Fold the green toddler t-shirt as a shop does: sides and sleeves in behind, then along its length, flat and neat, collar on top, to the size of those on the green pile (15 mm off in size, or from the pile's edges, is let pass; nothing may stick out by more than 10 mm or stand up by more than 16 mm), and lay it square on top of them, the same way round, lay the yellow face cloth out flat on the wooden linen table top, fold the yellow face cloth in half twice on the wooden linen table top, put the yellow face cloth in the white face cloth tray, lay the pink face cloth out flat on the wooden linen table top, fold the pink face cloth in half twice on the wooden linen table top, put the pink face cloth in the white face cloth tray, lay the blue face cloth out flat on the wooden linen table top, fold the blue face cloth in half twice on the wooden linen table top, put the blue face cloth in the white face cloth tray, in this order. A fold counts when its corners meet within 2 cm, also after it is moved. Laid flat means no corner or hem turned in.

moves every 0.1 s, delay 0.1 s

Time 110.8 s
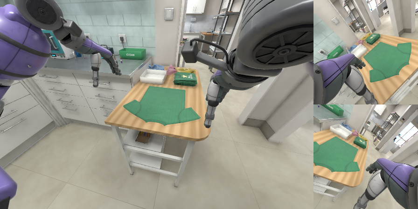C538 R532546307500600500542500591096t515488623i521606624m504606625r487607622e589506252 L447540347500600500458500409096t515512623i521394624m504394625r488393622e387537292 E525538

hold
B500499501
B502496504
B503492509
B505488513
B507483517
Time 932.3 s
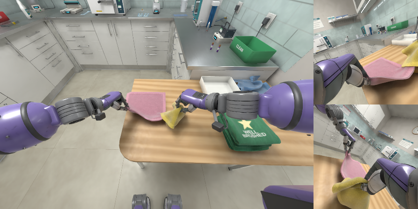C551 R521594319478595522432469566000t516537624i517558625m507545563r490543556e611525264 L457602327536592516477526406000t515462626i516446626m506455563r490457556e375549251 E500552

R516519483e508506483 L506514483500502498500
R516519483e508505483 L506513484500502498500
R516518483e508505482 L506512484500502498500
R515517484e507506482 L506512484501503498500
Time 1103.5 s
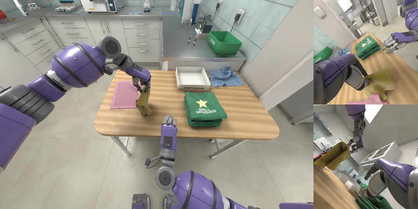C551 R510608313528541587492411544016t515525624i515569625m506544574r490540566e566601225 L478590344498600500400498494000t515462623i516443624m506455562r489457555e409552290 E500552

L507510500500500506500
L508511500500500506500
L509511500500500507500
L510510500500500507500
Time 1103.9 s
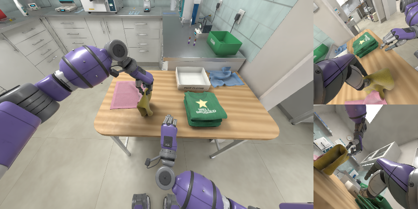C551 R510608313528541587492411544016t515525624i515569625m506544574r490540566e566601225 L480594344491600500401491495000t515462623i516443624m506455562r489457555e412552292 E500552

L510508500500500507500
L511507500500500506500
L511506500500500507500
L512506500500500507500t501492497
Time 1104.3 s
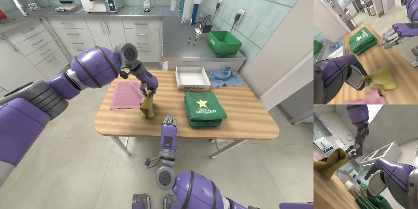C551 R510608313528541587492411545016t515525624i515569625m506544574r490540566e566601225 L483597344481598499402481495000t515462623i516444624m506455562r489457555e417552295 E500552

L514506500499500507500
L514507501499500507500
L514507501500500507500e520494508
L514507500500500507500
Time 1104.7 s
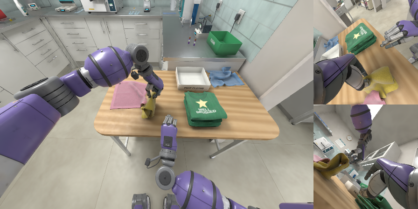C551 R510608313528541587492411545016t515525624i515569625m506544574r490540566e566601225 L489600344470595498405470495000t515463623i516444624m506455562r489457555e427550298 E500552

L514508499500500507500
L514509500500500507500
L514509501500500507500
L514510500500500506500
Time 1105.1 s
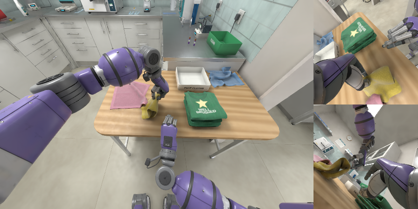C551 R510608313528541587492411545016t515525624i515569625m506544574r490540566e566601225 L494603344461592498408461495000t515463623i516444624m506455562r489457555e436549301 E500552

L514511500500500506500
L513512500500500506500
L512512500500500506500
L511512500500500506500
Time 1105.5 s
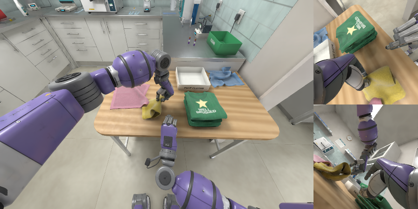C551 R510608313528541587492411545016t515525624i515569625m506544574r490540566e566601225 L499607344454589498411454495000t515463623i516444624m506455562r489457555e443549301 E500552

L509511500500500505500
L509511500500500504500
L508512500500500504500
L507512500500500504500
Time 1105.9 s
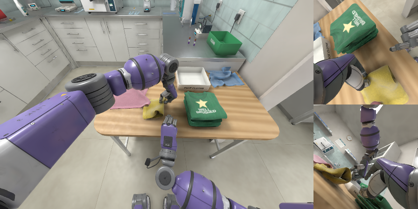C551 R510608313528541587492411545016t515525624i515569625m506544574r490540566e566601225 L503612344447585497415447495000t515463623i516444624m506455562r489457555e452550301 E500552

L507511500500500503500
L506510500500500503500
L505510500500500503500
L504508500
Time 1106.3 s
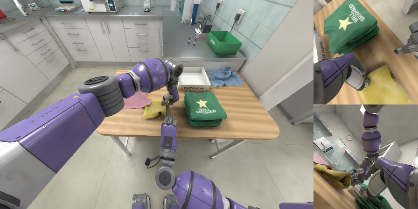C551 R510608313528541587492411545016t515525624i515569625m506544574r490540566e566601225 L505616344443582497418443495000t515463623i516444624m506455562r489457555e459551300 E500552

L502505500500500501500
hold
hold
hold
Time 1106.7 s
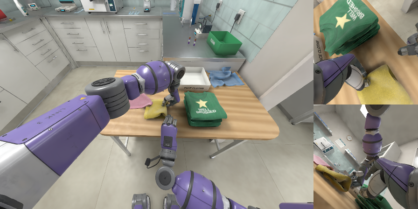C551 R510608313528541587492411544016t515525624i515569625m506544574r490540566e566601225 L506619344441581497419441495000t515463623i516444624m506455562r489457555e462552299 E500552

hold
L499499500t501492498i501507498
L498498500t501493498i501506498
L497498500
L497499499t500496499i500503499m500500502r501501502
L498499499t500502500i500497500m500501507r501501505
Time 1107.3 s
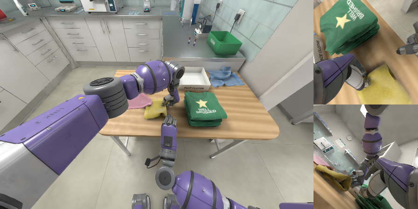C551 R510608313528541587492411544016t515525624i515569625m506544574r490540566e566601225 L505618344442581497419441495000t515463624i516444624m506455563r489457555e461551299 E500552

L498498499t500507501i499492501m500500507r501502509
L498498500t500506501i499494501m500501509r500502508
L497498500t500509501i499492501
L497498500t500504500i500497500
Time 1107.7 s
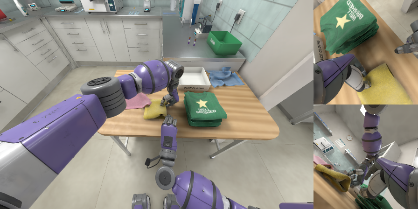C551 R510608313528541587492411544016t515525624i515569625m506544574r490540566e566601225 L504617344442581497419441495009t515470625i515436625m507457573r490460565e459551299 E500552

Lt500506500i500495500r500500501
L498498500t500502500i500498500
L499498499500501499500t500505500i500494500
L500497499500501497500t500502500i500498500
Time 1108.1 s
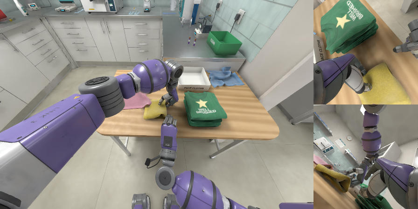C551 R510608313528541587492411544016t515525624i515569625m506544574r490540566e566601225 L504616344442581497419441495015t515474624i516432625m507457574r490460566e458551300 E500552

L501498499500500496500t500506500i500494500
L500498500500500496500t500503500i499498500
L500498499500500497500t500506500i499494500
L501497499500500497500t500502500i500498500
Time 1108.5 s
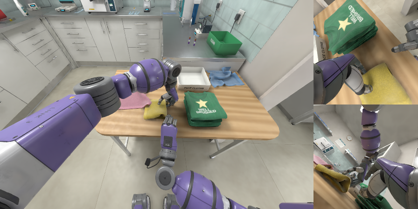C551 R510608313528541587492411544016t515525624i515569625m506544574r490540566e566601225 L504616344446584497416446496023t515479624i515427625m507457574r490460566e455552300 E500552

L501498499500500496500t500506500i500494500
L501498500500500496500t500502500i500498500
L500498500500500494500t500505500i500495500
L500498499500500493500t500502500i500498500e484501501
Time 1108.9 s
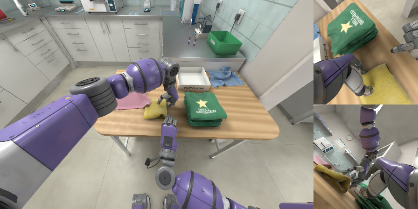C551 R510608313528541587492411544016t515525624i515569625m506544574r490540566e566601225 L505615343451587498413451496030t515484624i515422625m506457574r490460566e451553300 E500552

L499499499500500492500t500505500i500496500
L500498500501500491500t500502500i500498500
L500498500500500491500t500504500i500496500
L499498499500500491500t500502500i500498500
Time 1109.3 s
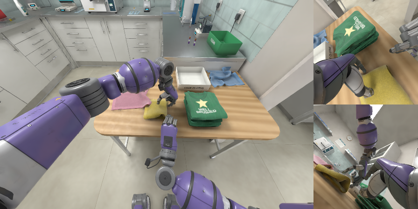C551 R510608313528541587492411545016t515525624i515569625m506544574r490540566e566601225 L505614343461592498408461495035t515488624i515418625m506457574r490460566e445553300 E500552

L500499499500500491500t500504500i500497500
L500499499500500492500
L500499500500500495500
hold
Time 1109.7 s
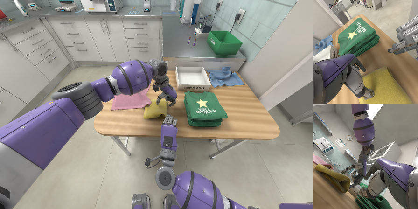C551 R510608313528541587492411544016t515525624i515569625m506544574r490540566e566601225 L505613343472596498404472495041t515491625i515415625m506457574r490460566e440556299 E500552

hold
hold
L499502500501500497500
L498504500501500494500
L497505501500500493500
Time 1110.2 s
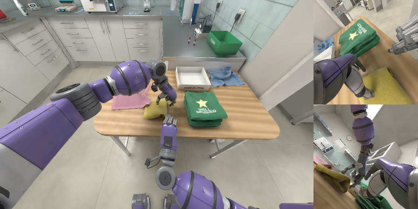C551 R510608313528541587492411544016t515525624i515569625m506544574r490540566e566601225 L505614343475597499403475495041t515492625i515415625m506457574r490460566e438556298 E500552

L498505501500500493500
L498505500501500493500
L498505500501500493500t500499500
L498505501500500492500
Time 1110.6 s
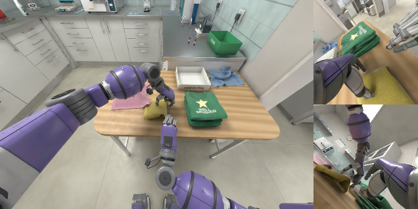C551 R510608313527541587492411545016t515525624i515569625m506544574r490540566e566601225 L505616343485599500401485495041t515492625i515415625m506457574r490460566e434560296 E500552

L498506501500500492500
L498505500501500493500
L498505500501500493500t500498500i500503500
L498503500t500497500i500504500
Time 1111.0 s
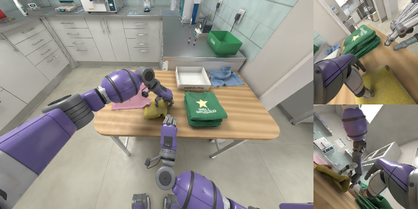C551 R510608313527541587492411545016t515525624i515569625m506544574r490540566e566601225 L504618343495600500400495495040t515491624i515415625m506457574r490460566e431563294 E500552

L497502500t501492500i501508500m500500498r500500498
Lt500496500i500503500m500500501r500499500
L497501500t500497500i500503500m500500501r500499500
L497500500t500493499i500507499m500500499r500500499
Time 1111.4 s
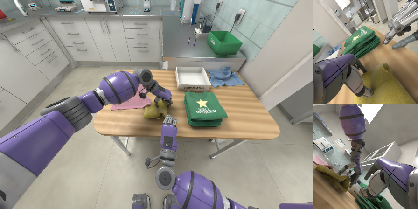C551 R510608313528541587492411544016t515525624i515569625m506544574r490540566e566601225 L504618343498600501400498495033t515487624i515421625m506457574r490460565e429564293 E500552

L497500500t501489499i501512499m500500497r500500497
L497500499t501489499i501512499m500500497
Lt501489499i501509499m500500497r500500497
L498501500t500491499i500508499m500500497r500500497
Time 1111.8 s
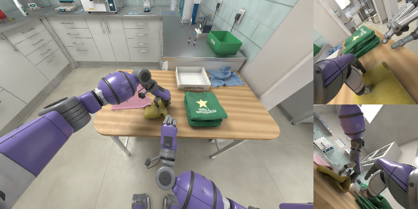C551 R510608313528541587492411544016t515525624i515569625m506544574r490540566e566601225 L502618343498600501400498495016t515476624i516434624m507457571r490459562e428564292 E500552

L497501500t500492499m500500497
L496501500i500505499m500500497r500500497
L497501500i500503500m500500497
L497501500t500498500m500500497r500499497
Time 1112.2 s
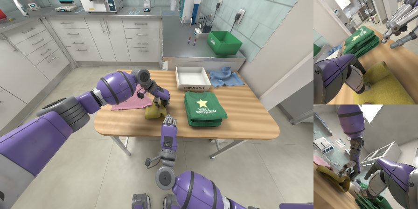C551 R510608313528541587492411544016t515525624i515569625m506544574r490540566e566601225 L501618343498600501400498495008t515471623i516439624m507457567r490459559e427564292 E500552

L497501500t500497500i500502500m500499498r500499499
L497501500t501494499i501505499m500499498r500499499
L497501500t501493499i501506499r500499499
L497501500t501493498i501507498m500499499
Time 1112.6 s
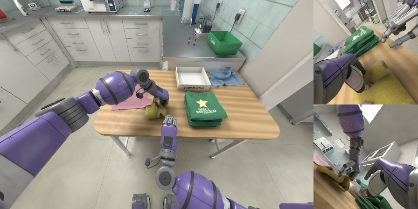C551 R510608313528541587492411544016t515525624i515569625m506544574r490540566e566601225 L500618343498600501400498495005t516468623i516440624m507456564r490458557e426564292 E500552

L497501500t500493498i500507498m500499499
L497501500i500508498r500499499
L497500500
L497500500t500494499i501508498
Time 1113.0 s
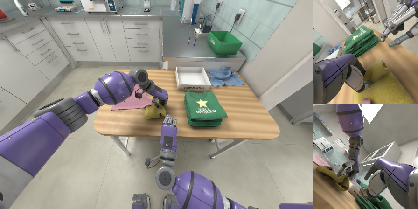C551 R510608313528541587492411544016t515525624i515569625m506544574r490540566e566601225 L499618343498600501400498495003t516466623i516441624m507455563r490457556e426565292 E500552

L497501500t500493499
L497501500
L497501500t500493498i501509497
L497500500t500493498
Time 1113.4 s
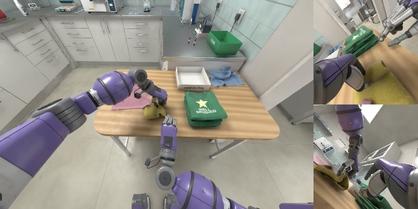C551 R510608313528541587492411544016t515525624i515569625m506544574r490540566e566601225 L498618343498600501400498495003t516465623i516441624m507455563r490457556e425565291 E500552

L497500500
hold
L498501500
hold
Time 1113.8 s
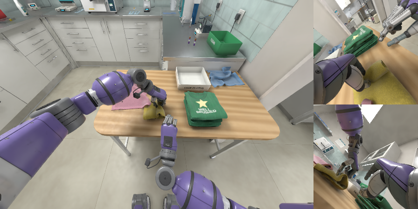C551 R510608313528541587492411544016t515525624i515569625m506544574r490540566e566601225 L497618343498600501400498495002t516465623i516441624m507455563r490457556e424564291 E500552

hold
hold
L501498500499500502500
L502495500499500504500
L503492500500500506500
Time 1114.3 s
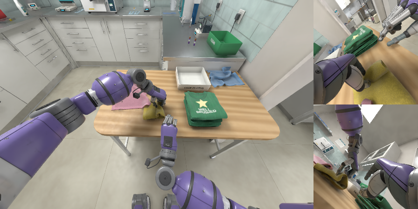C551 R510608313528541587492411544016t515525624i515569625m506544574r490540566e566601225 L497618343497600500400497495002t516465623i516441624m507455563r490457556e424564291 E500552

L504491500500500507500t500493498
L505492500499500507500e509487509
L506492500499500508500
L506494500499500509500
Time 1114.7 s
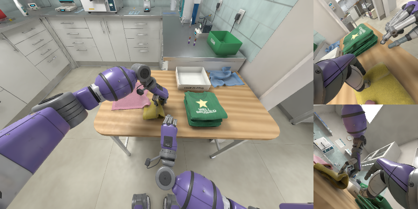C551 R510608313528541587492411544016t515525624i515569625m506544574r490540566e566601225 L498614343488599499401488495002t516465623i516442624m507455563r490457556e427560294 E500552

L506496500499500510500
L507497500500500511500
L508498500500500511500i501508498
L508498500500500511500
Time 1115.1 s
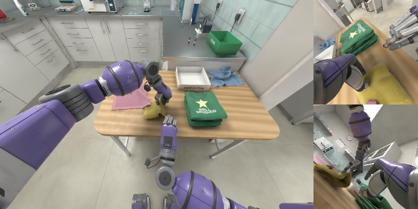C551 R510608313528541587492411544016t515525624i515569625m506544574r490540566e566601225 L500613343474597498404474495002t516465623i516443624m507455563r490457556e433556298 E500552

L508499500499500511500t500492498
L509499500499500511500i501508497
L509500500499500511500t500491497
L509500500500500510500i501508497
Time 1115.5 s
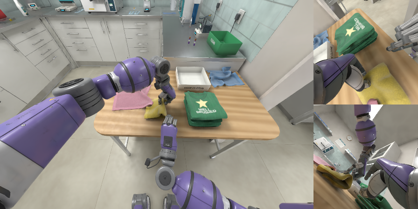C551 R510608313528541587492411545016t515525624i515569625m506544574r490540566e566601225 L503612343460591497409459496002t516466624i516444624m507455563r490457556e443553300 E500552

L508501500500500510500
L508502500500500509500
L508503501500500509500
L507505500500500508500
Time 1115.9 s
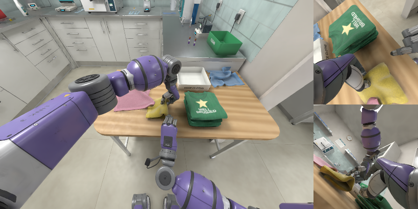C551 R510608313528541587492411545016t515525624i515569625m506544574r490540566e566601225 L506612343447585497415447496001t516466624i516444624m507455563r490457556e454550301 E500552

L507505500500500508500
L506505500499500507500
L505503500500500505500
L503502500500500503500
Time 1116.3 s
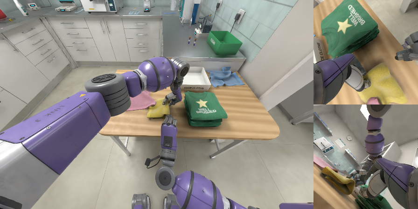C551 R510608313528541587492411545016t515525624i515569625m506544574r490540566e566601225 L508614343438578496422438496001t515466624i516445624m507455563r490457556e465549299 E500552

hold
L500500500
hold
hold
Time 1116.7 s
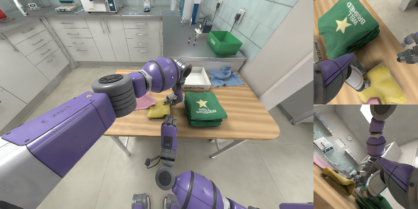C551 R510608313528541587492411545016t515525624i515569625m506544574r490540566e566601225 L508614343436577496423436496001t515466624i516445624m507455563r490457556e468549298 E500552

L498496500500501498500
L496492500500501497500
L493489500501500496500
L493487500501500496500
